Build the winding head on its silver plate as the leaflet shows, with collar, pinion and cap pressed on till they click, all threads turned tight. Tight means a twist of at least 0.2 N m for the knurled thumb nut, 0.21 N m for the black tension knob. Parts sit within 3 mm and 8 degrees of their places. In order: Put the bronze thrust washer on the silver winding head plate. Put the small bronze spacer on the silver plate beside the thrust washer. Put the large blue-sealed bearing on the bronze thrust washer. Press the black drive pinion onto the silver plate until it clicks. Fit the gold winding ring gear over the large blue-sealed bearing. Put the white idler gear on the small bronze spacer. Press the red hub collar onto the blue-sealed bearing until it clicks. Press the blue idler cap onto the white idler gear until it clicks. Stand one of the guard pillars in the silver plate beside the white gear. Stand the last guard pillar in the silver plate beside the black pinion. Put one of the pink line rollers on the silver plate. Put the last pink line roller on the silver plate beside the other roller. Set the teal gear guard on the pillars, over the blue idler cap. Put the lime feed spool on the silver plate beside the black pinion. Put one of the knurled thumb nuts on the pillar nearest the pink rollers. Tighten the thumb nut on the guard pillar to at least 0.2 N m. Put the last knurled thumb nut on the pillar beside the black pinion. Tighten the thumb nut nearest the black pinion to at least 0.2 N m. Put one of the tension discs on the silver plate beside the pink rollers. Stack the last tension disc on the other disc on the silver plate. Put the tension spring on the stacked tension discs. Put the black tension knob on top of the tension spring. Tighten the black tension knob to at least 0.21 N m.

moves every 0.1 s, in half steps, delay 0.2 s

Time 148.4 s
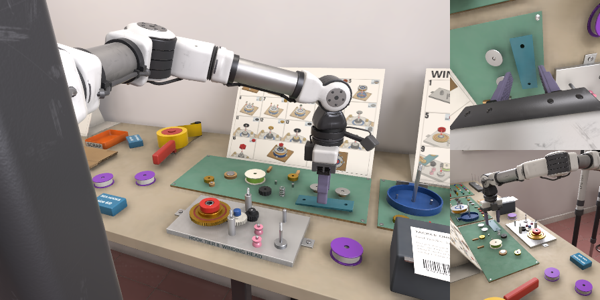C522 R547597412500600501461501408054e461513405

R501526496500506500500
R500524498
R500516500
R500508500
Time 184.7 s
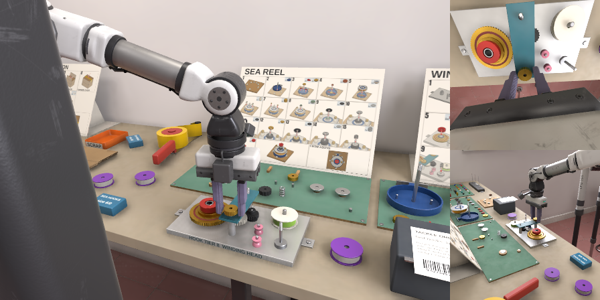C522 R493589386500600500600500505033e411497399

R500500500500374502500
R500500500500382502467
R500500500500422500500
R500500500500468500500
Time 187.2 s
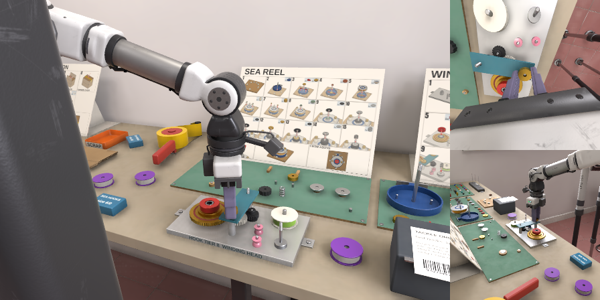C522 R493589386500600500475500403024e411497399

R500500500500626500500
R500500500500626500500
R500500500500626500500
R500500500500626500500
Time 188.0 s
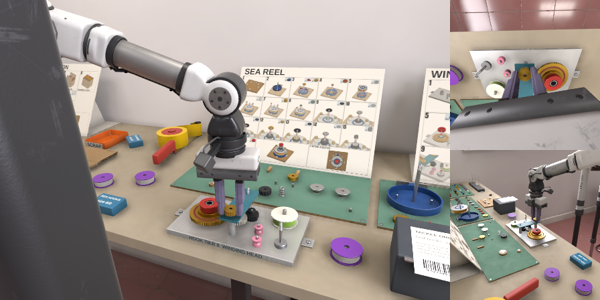C522 R493589386499600500411499545024e411497399

R500502500500626500500
R500502500500618500510
R500502500500578500509
R500500500500532500500
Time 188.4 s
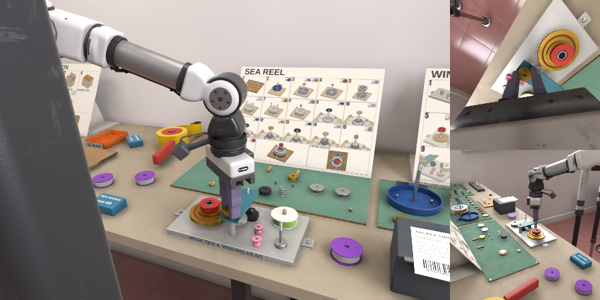C522 R493589386499600500488500599024e411497399

hold
hold
hold
hold
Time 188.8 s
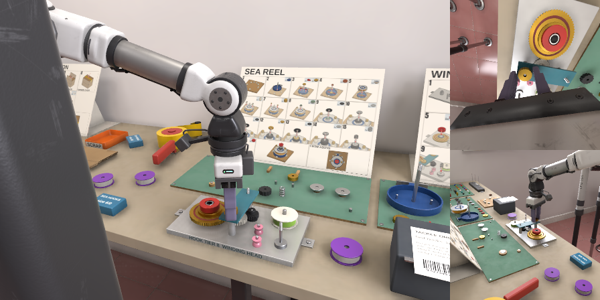C522 R493589386499600500503500600033e411497399

hold
R500500500500450500500
R500500500500402500500
R500500500500376500500
R500500500500374500500
R500500500500372500500
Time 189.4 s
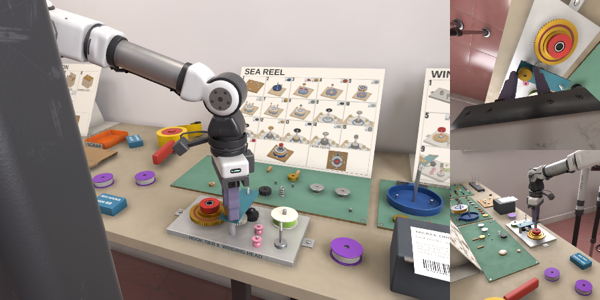C522 R493589386499600500450500587033e411497399

R500500500500374500500
R500500500500374500500
R500500500500374500500e494506501
R498500500500374500500
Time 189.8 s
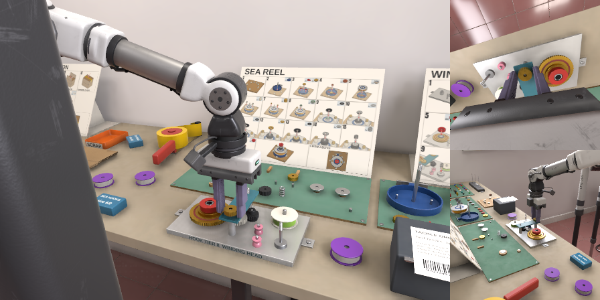C522 R493589386499600500404499527033e411497399

R500502500500374500500
R500502500500374500500
R500500500500374500500
R500500500500374500500
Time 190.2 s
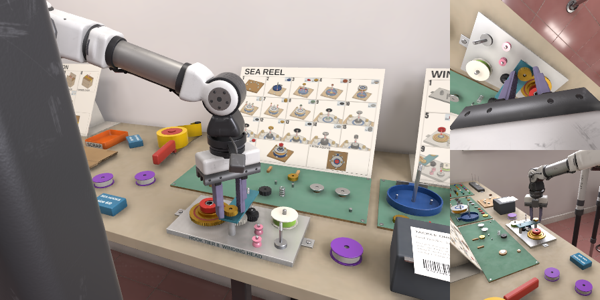C522 R493589386499600500419499442033e411497399

R500500500500372500500
R500500500500372500500
R500500500500374500500
R500500500500374500500
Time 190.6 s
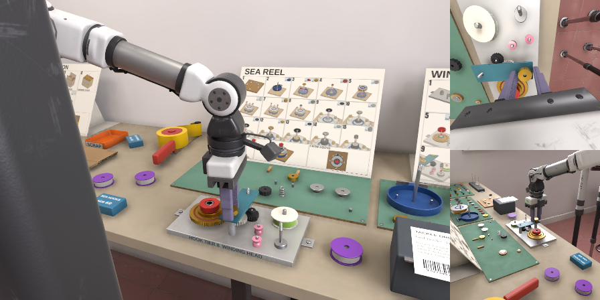C522 R493589386500600500506500400033e411497399

R500500500500374500500
R500500500500374500500
R500500500500374500500
R500500500500374500500e500506500
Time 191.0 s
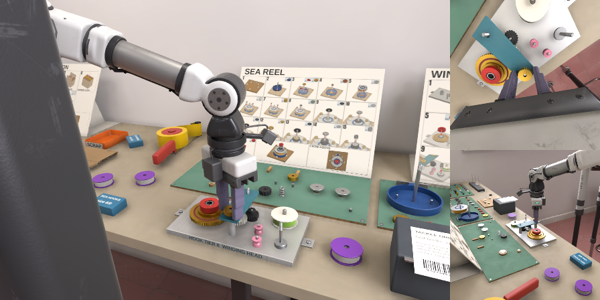C522 R493589386500600500574500433033e411497399

R500500500500374500500
R500500500500374500500
R500500500500374500500
R500500500500374502500
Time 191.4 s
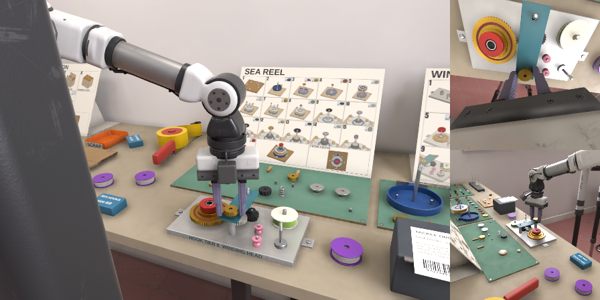C522 R493589386500600500597500526033e410498399

R500500500500382502467
R500500500500422500500
R500500500500468500500
hold
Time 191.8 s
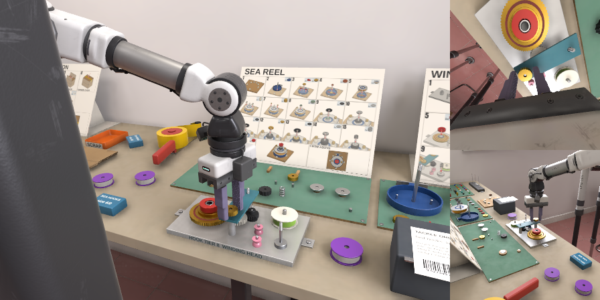C522 R493589386499600500555500584033e411497399

hold
hold
R500500500500550500500
R500500500500600500500
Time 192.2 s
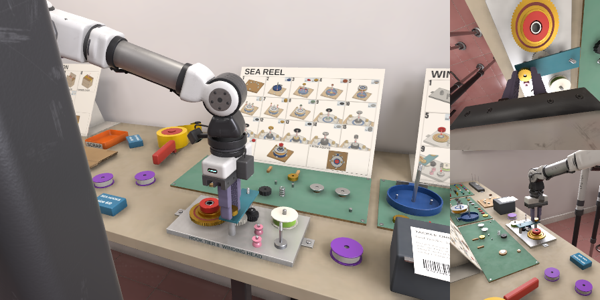C522 R493589386499600500549500587024e411497399

R500500500500624500500
R500500500500626500500
R500500498500626500500
R500500498500626500500
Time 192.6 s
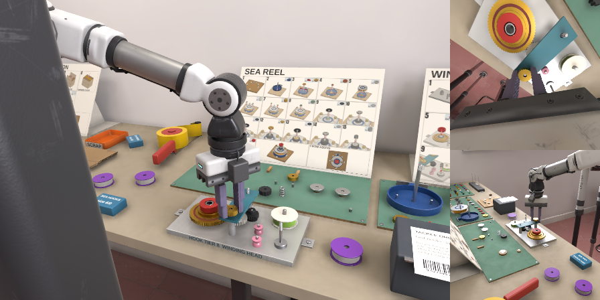C522 R493589386499600501599501517024e411497399

R500500498500626500500
R500500500500628500500
R500500500500628500500
R500500500500626500500
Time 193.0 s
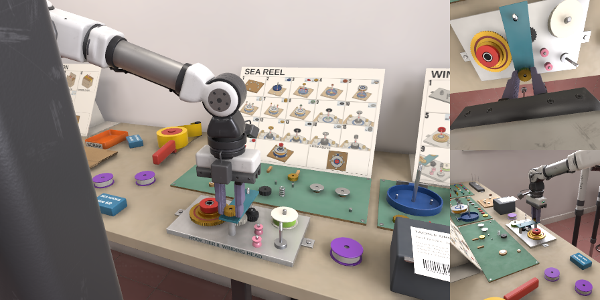C522 R493589386500600501582501443024e411497399

R500500500500626500500
R500500500500626500500
R500500500500626500500
R500500500500626500500
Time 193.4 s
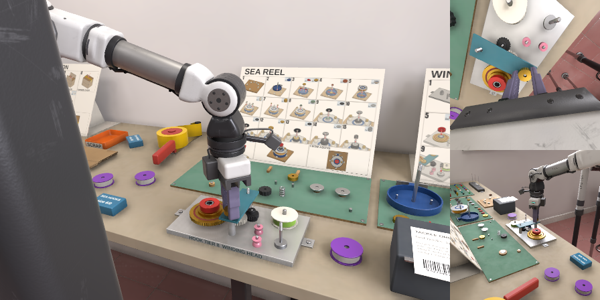C522 R493589386500600500507500400024e411497399

R500500500500626500500
R500500500500628500500
R500500500500628500500
R500500500500626500500
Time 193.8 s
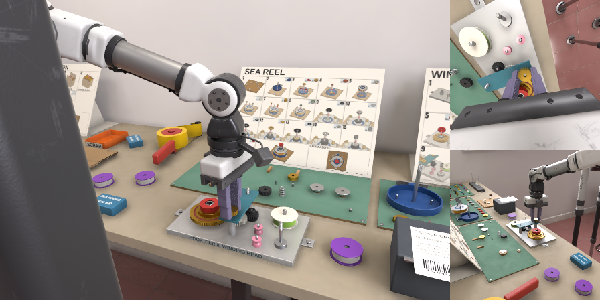C522 R493589386500600500427500432024e411497399

R500500500500626500500
R500500500500626500500
R500500500500626500500
R500500500500626500500
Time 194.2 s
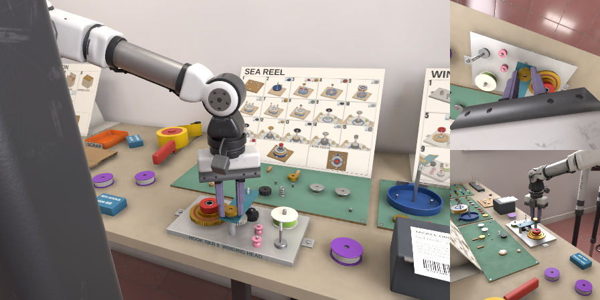C522 R493589386499600499403500525024e411497399

R500500500500628500500
R500500500500628500500
R500500500500626500500
R500500500500618498510
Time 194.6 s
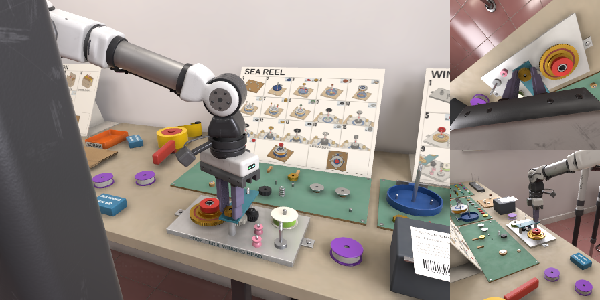C522 R493589386499600500449500586024e411497399

R500500500500578498509
R500500500500532500500
hold
hold
